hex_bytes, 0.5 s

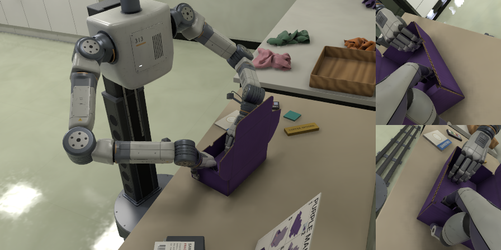R -18 937 1014, -8 99 6, 65 0 76, 13, tips 16 37 122, 21 65 125, 4 65 125, -12 65 121, -27 64 109. L 132 947 1181, 5 100 -3, 68 -1 73, 96, tips 15 12 122, 21 -105 124, 4 -106 125, -13 -107 121, -28 -103 103. Base. Camera 964, -4 57 82, 100 7 0

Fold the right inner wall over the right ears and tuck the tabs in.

800800800800800800FFF80E8497DA7FC7C37E77FC7E27F77FE7F17FC8047E57FC800800800800800800154800800800800800800800800800800800800800800800800800800
